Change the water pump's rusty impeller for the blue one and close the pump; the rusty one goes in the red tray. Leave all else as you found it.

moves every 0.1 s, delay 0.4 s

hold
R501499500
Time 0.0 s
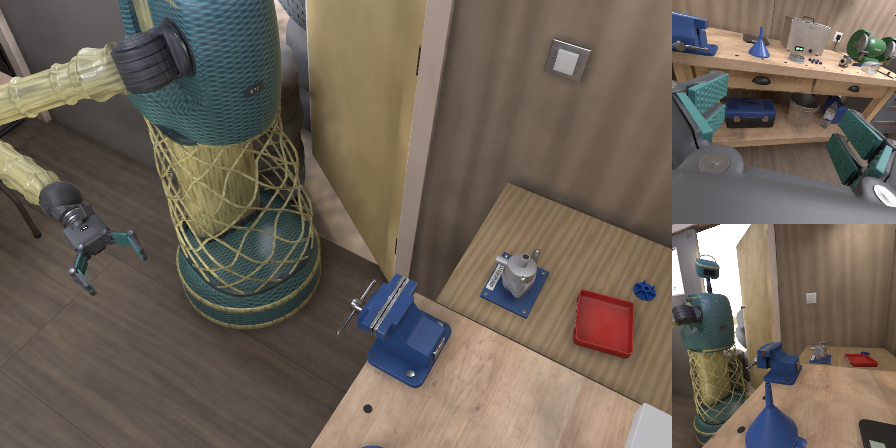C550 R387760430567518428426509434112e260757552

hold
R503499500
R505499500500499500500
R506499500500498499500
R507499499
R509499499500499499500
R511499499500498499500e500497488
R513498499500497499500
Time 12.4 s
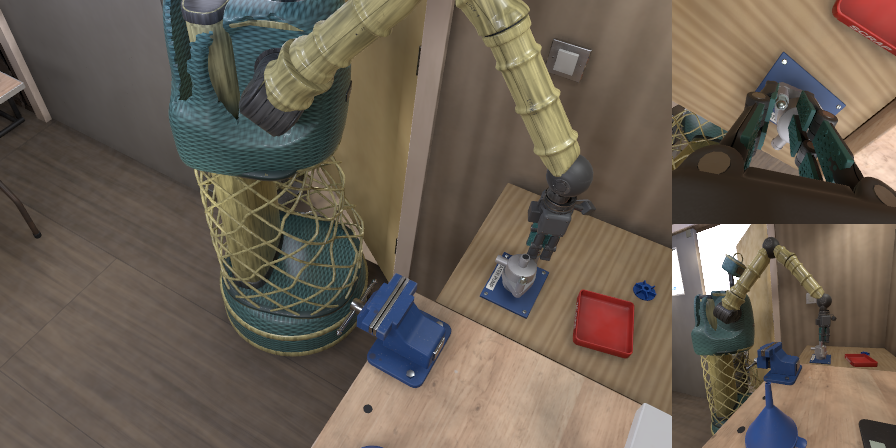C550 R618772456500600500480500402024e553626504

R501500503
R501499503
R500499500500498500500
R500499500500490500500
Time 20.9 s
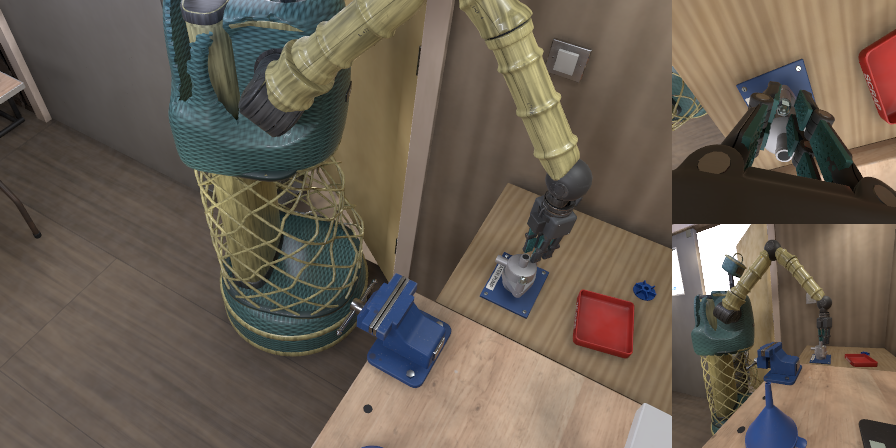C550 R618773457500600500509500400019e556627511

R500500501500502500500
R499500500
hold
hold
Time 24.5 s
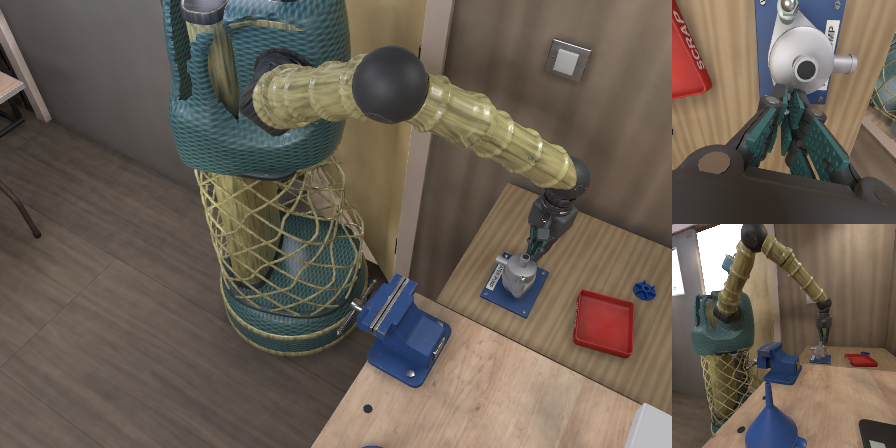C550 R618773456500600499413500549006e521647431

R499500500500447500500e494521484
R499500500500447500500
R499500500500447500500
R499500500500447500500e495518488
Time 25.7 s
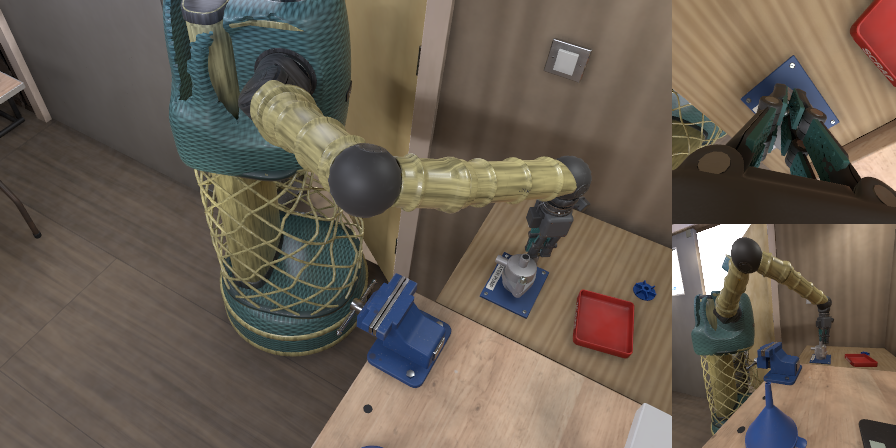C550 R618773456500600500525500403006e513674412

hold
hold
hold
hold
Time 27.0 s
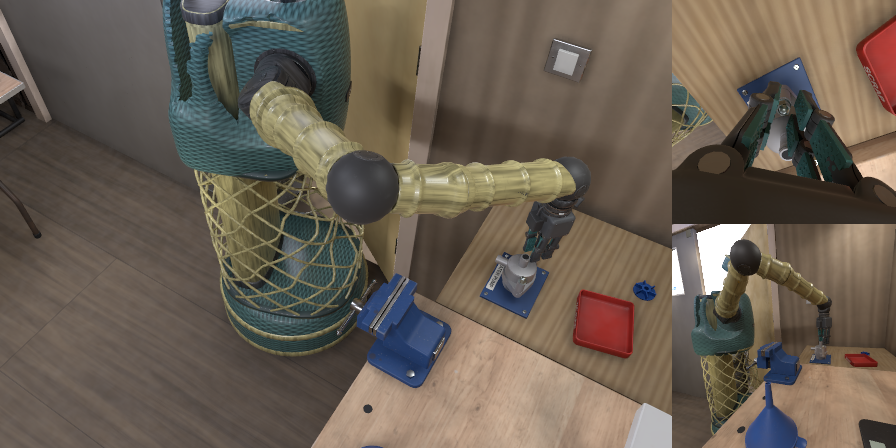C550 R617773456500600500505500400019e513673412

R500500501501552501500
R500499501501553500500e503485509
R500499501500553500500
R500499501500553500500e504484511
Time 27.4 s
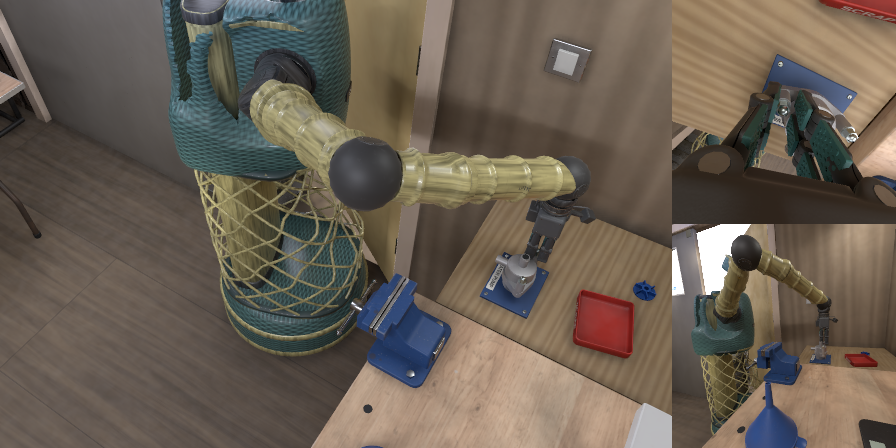C550 R617773456500600500441500419019e514667415

R500500501500554500500
R500500500500554501500e506482514
R500499501500554501500
R500499501500554500500e507479518
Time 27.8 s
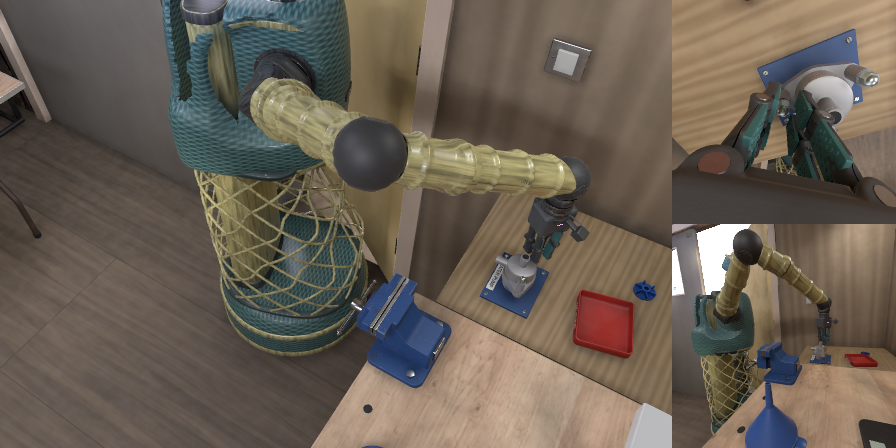C550 R617773456500600500400500496019e516660420

R500499501500555500500
R500499501500555500500e509478522
R500499501500555500500
R500500500501555501500
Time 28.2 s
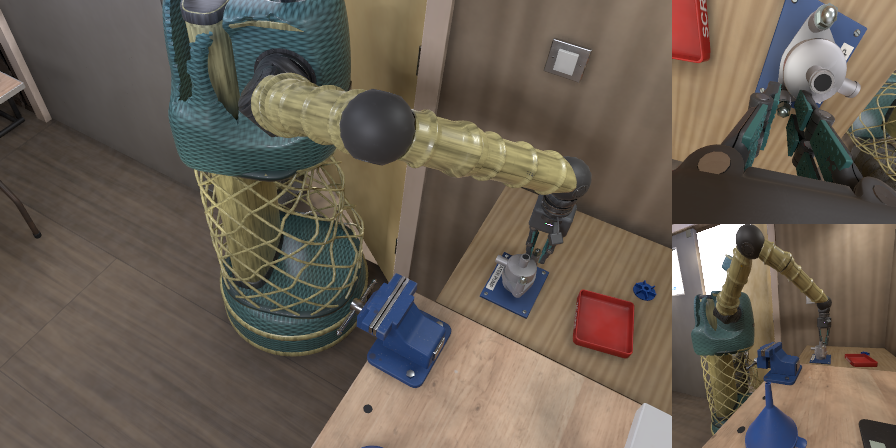C550 R617773456500600500422500562019e519652427

R500499500501555501500e512478529
R500500501500555500500e513479531
R500499501499554500500
R500499501500554501500
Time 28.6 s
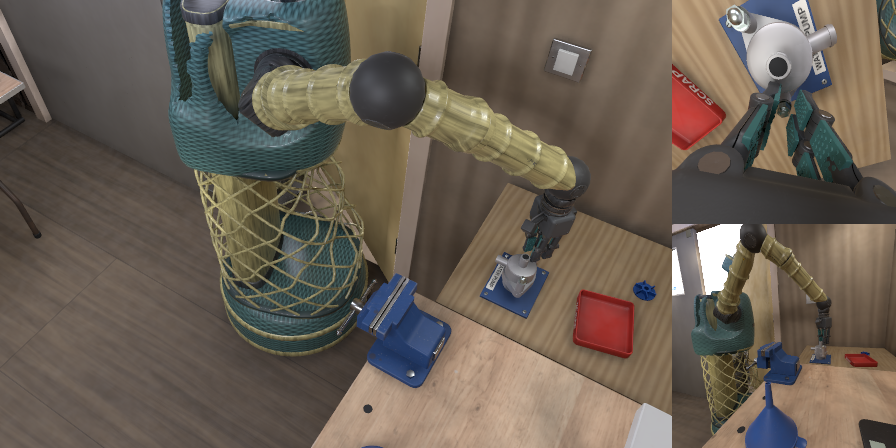C550 R618773456500600500493500600019e523642437

R500499500500555501500e515483535
R500500500500555500500
R500500500500555500500
R500499501500554500500e517488540
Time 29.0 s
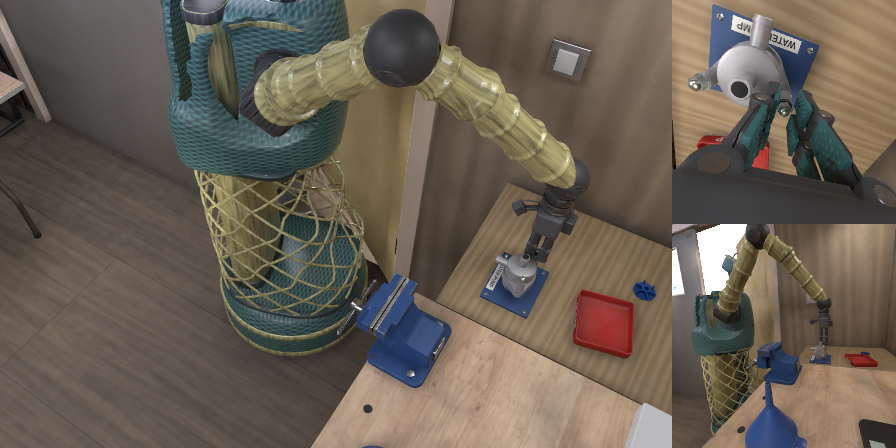C550 R618772456500600500568500574019e529632452

R500499501500554500500
R499499500500550501500
R500500500500542501500e514495530
R501500501500533500500
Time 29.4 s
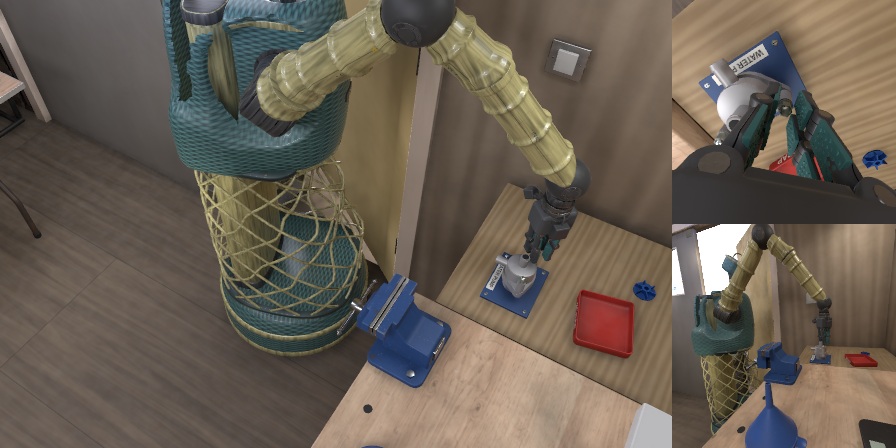C550 R618772456500600500600500500019e536626468

R500500500500523500500
R499500500500513500500
R500499501500505500500
hold
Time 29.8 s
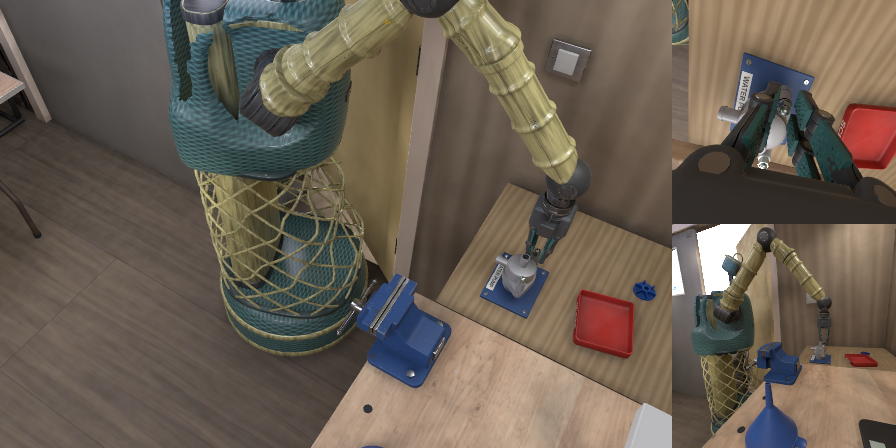C550 R618772456500600500580500440019e542624482

R500500500
R500500500500500500481
hold
hold
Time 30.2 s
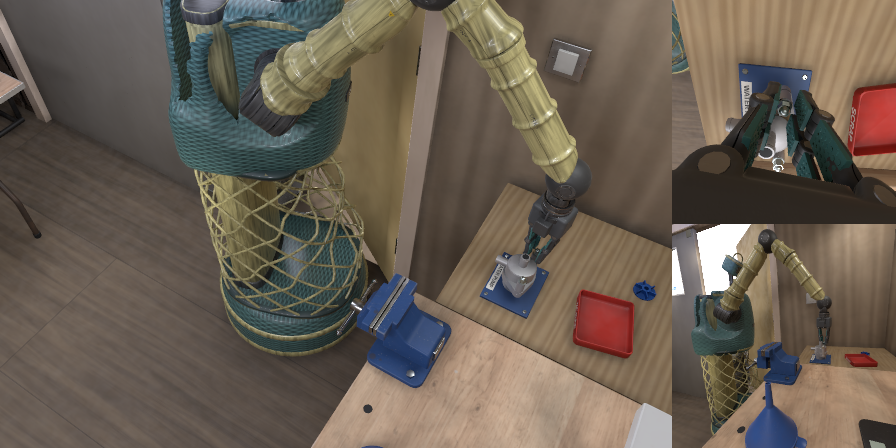C550 R618772456500600500572500431019e544624485

hold
hold
R500499500499494500500
R500499500499486500500
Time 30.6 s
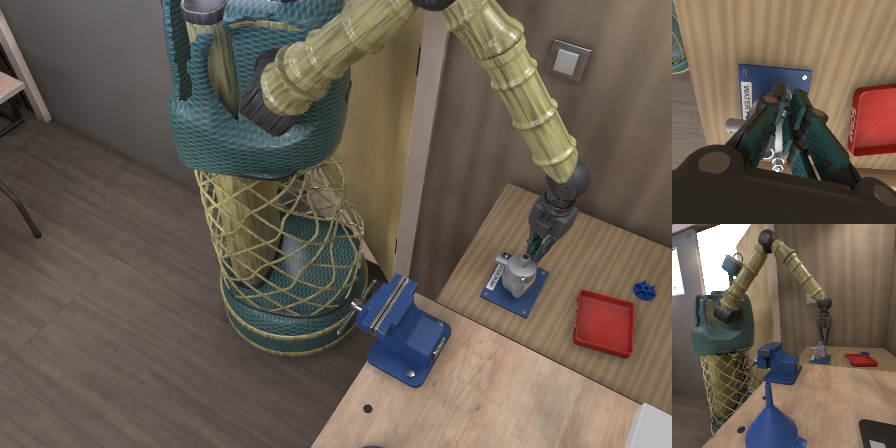C550 R618772456500600501572500431008e544624484

R500500500500477500500e491501481
R499500500500468500500
R499500500500458500500
R499500500500451500500e483507461
R499500500501447500500
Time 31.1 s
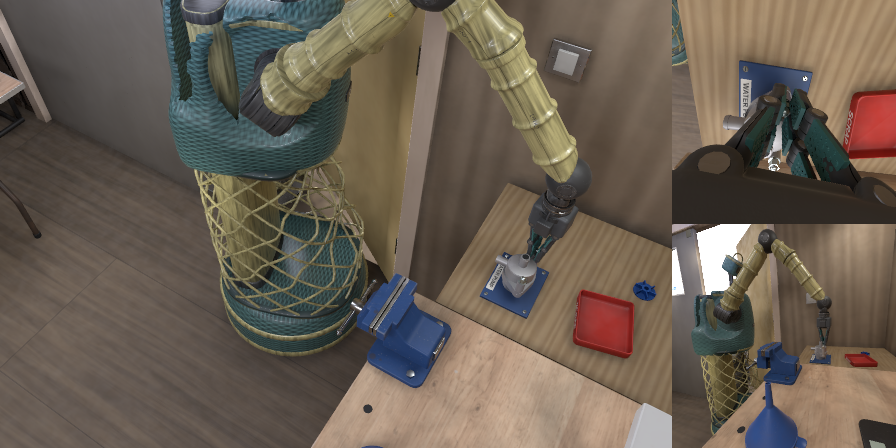C550 R618772456500600500581500441008e542624481

R499500500501445500500
R499500500500445500500
R500500500500445500500e482518458
R499500500501445500500
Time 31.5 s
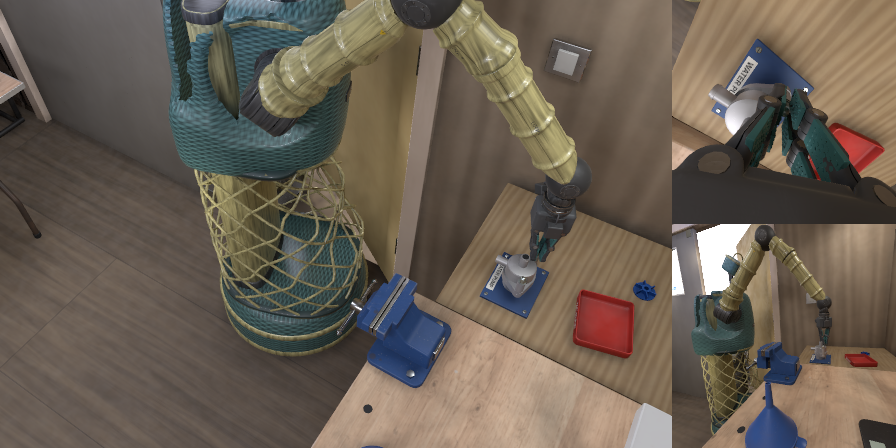C550 R618772456500600499600500502008e535627466

R499500500501446500500
R499500500500446500500e485522464
R499500501500445500500
R499500500501445500500
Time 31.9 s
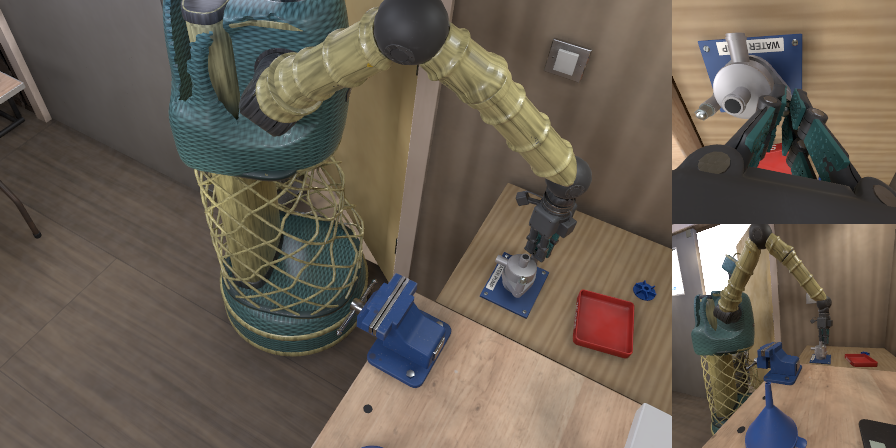C550 R618772456500600499566501575008e528634449

R499500500501446500500e487525471
R499500500500446499500
R499500500500446499500e489524476
R499500500500445500500
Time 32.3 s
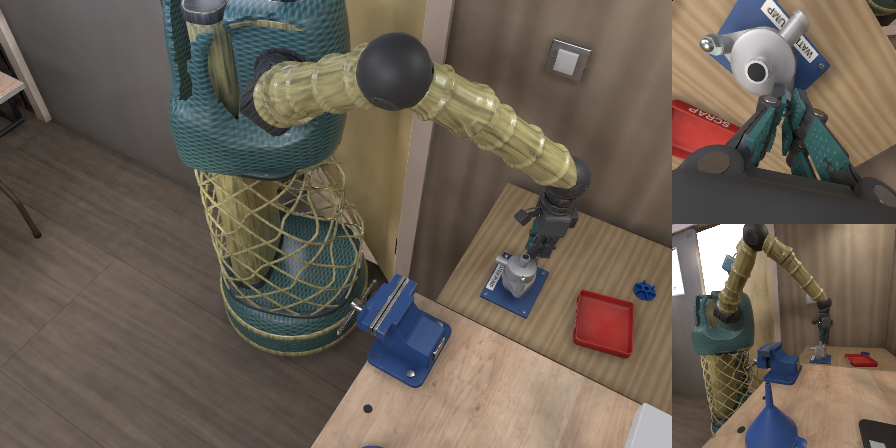C550 R618772456500600500479500598008e523643435

R499500500500445500500e492523480
R499500500499445500500
R499500500500445500500e494520484
R499500500500446500500
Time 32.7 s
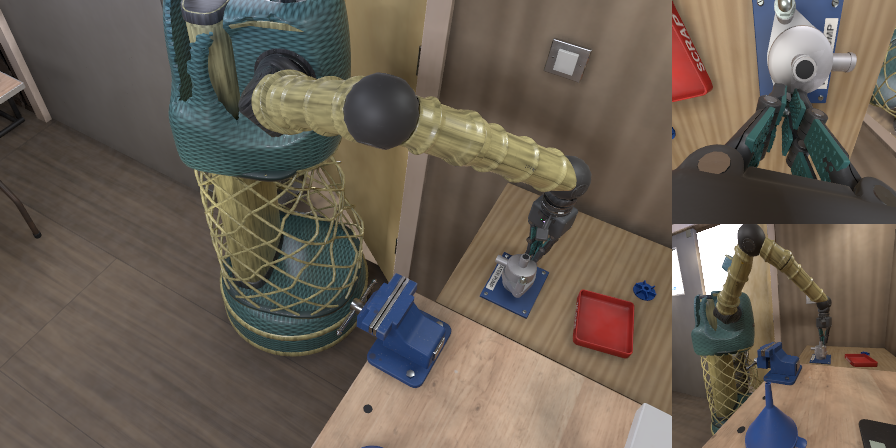C550 R618772456500600500420500561008e518654425

R499500500500447500500e495518488
R499499500499448500500
R499499500499448500500e495516489
R499499500500448500500
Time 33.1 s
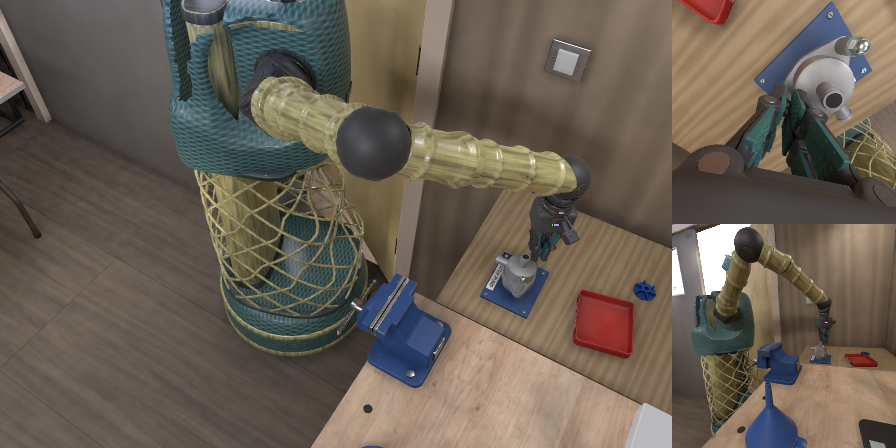C550 R618773456500600500404500473008e516662418

R499498500500448500500
R499498500500448500500e496512493
R499497500499448500500
R499497500499456499500
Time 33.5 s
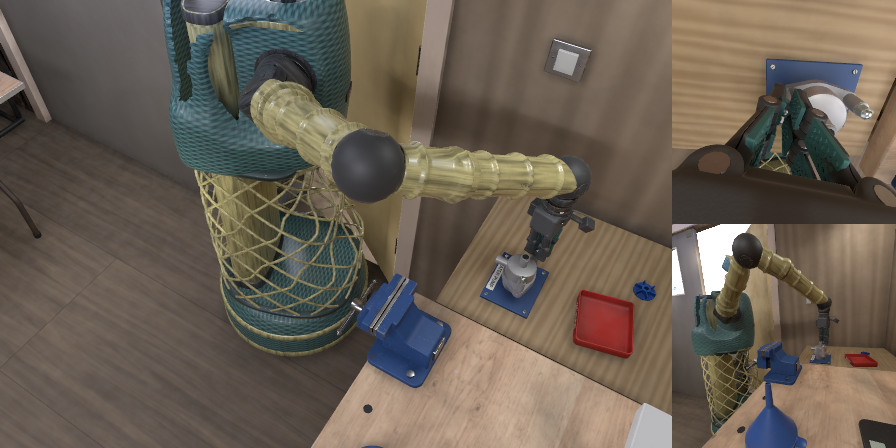C550 R618773456500600500451500413008e514669414

R499498500500476500500
hold
R500500502500499500500
hold
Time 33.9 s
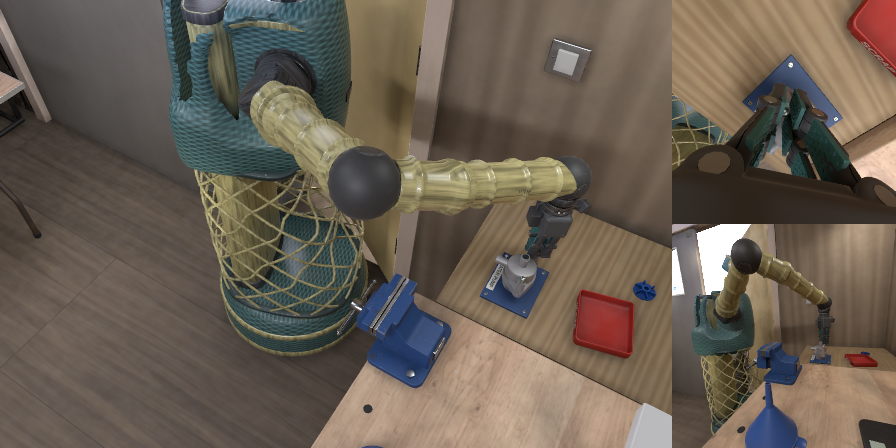C550 R617772456500600500515500401008e512673412

R500500501
hold
hold
hold
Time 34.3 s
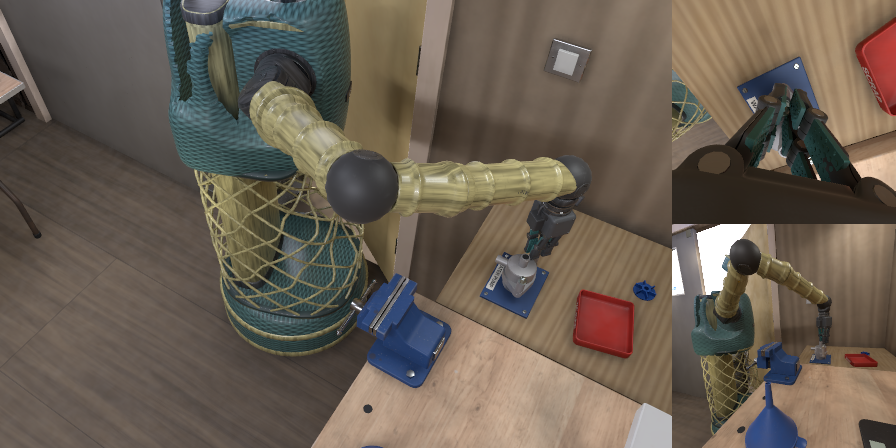C550 R617772456500600500528500404008e512673412

R500499502
hold
hold
hold
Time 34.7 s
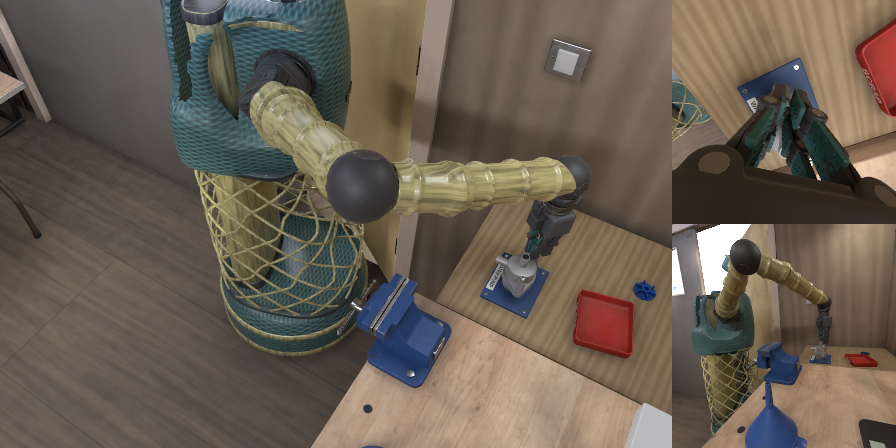C550 R617772456500600500528500404008e513673412

R500494502500510500500e500499500
R501489506500522500500e501494503
R504488515500533500500e508486510
R506490525500541500500e514481516
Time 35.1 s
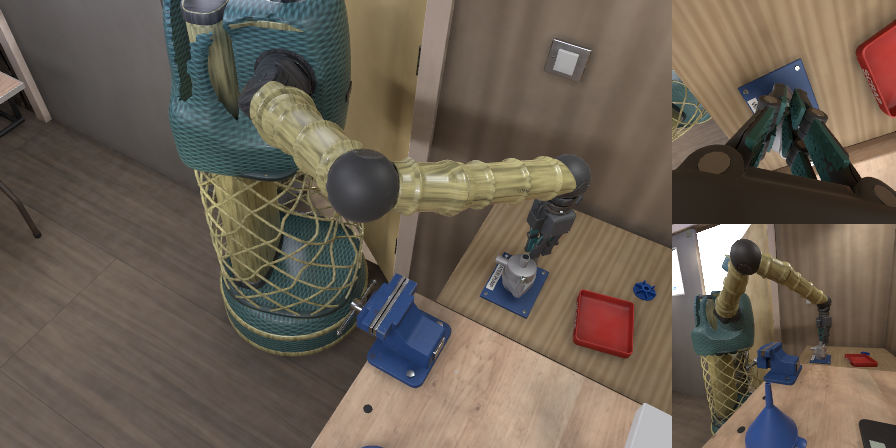C550 R617772456500600500528500404008e513673412

R507495530500546501500e519479519
R507500529501547501500e520480520
R507509525501548500500e521484520
R505519521500548500500e521488519
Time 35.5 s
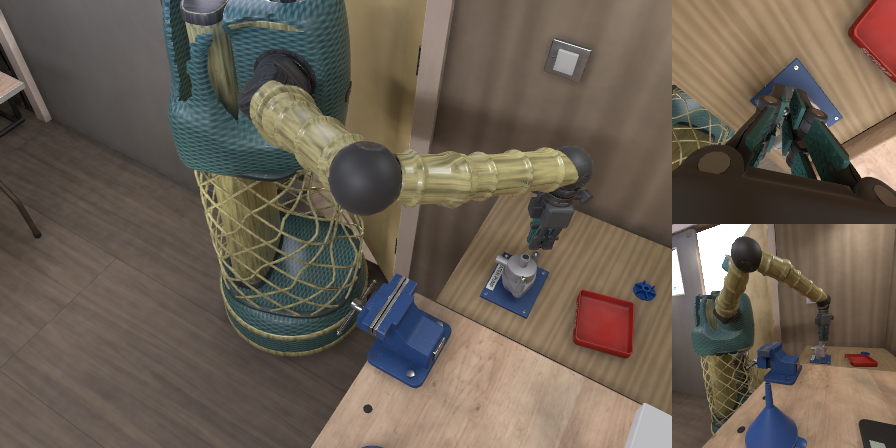C550 R619768462500600500483500402008e516668415

R504526516500549500500e521491518
R503529511500550500500e520492518
R501530507501551500500e519493517
R500531504501550499500e519494518
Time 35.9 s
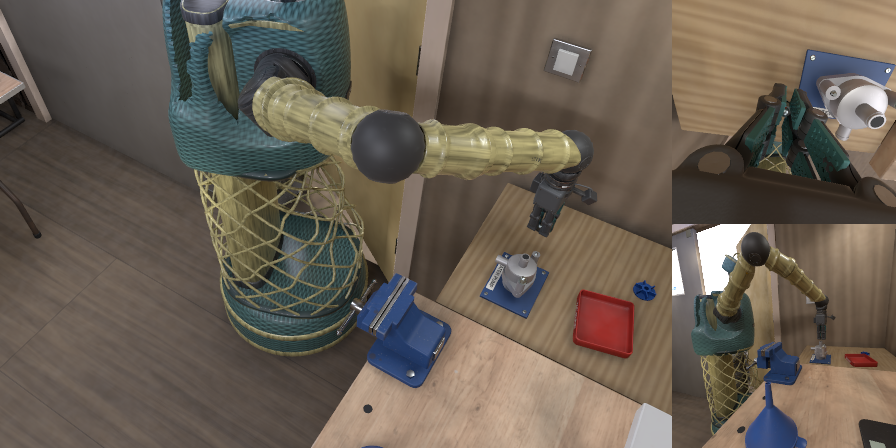C550 R622771473499600500422499437008e525661424

R500528502500544499500e518495517
R500524501500535500500e516498514
R500517501500521500500e511501508
R500513500500508500500
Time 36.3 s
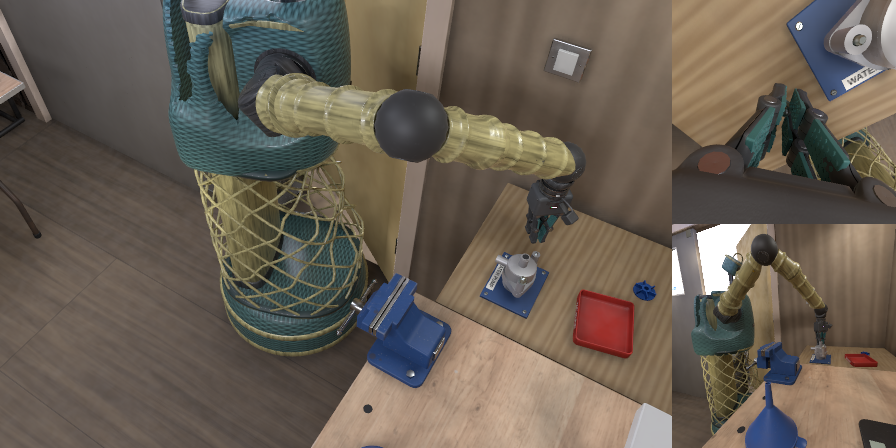C550 R623785476500600500400500507008e534658432

R500507500
R500502500
hold
hold
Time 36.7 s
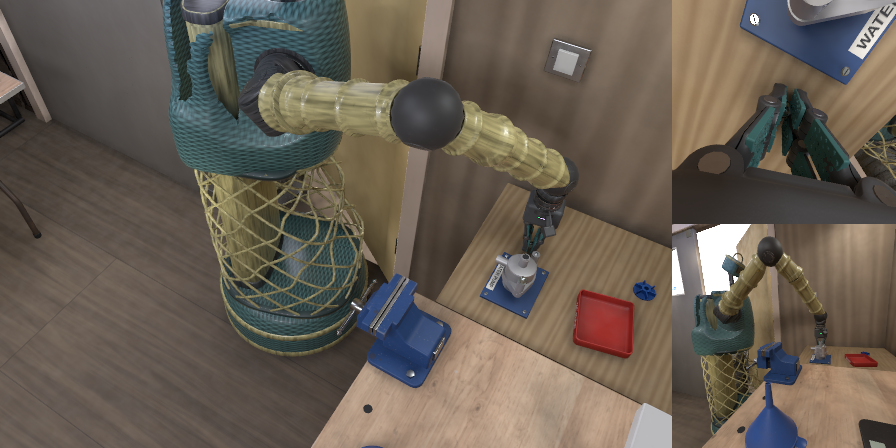C550 R623793476500600500409500540008e539658436

R500500500500500500516
hold
R500500501500501500500
R500498501500503500500
R500489500500513500500
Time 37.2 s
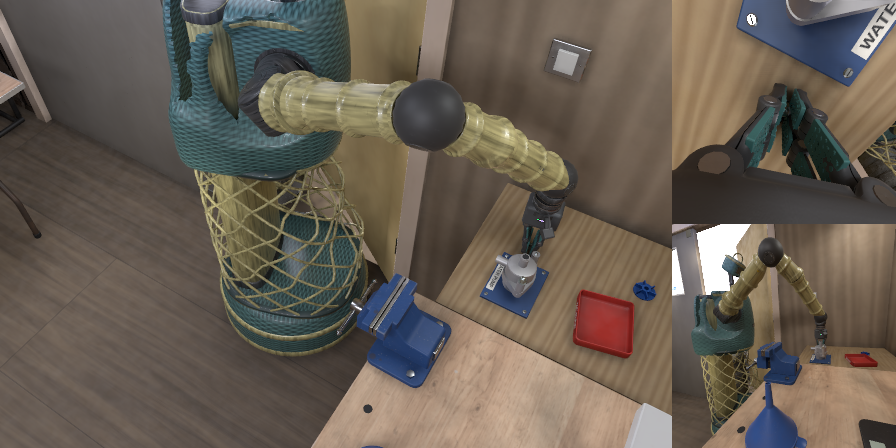C550 R623794476500600500408500540008e540658436

R500478500500526500500
R500467501500538500500e491471516
R499462501500546501500e489467520
R499460500500549501500e488464523
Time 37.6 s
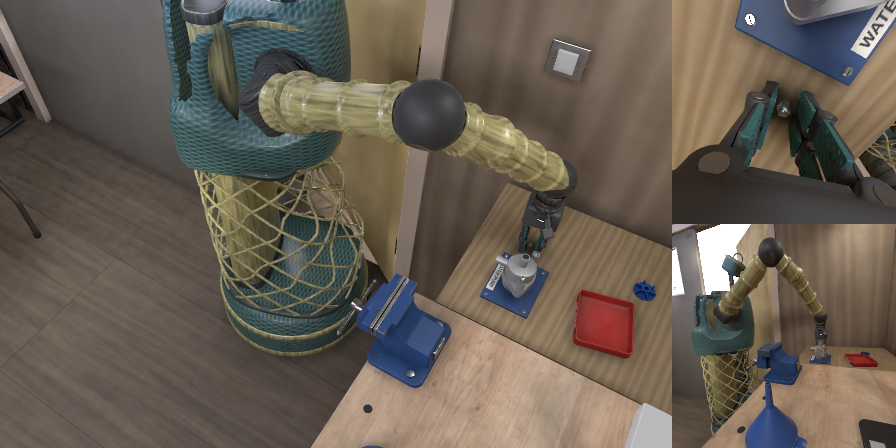C550 R623792476500600500412500548024e539656437

R500460498500549501500e488464526
R500460498500550500500e487464529
R499461497500550500500e487466530
R497462495500549501500e487468530
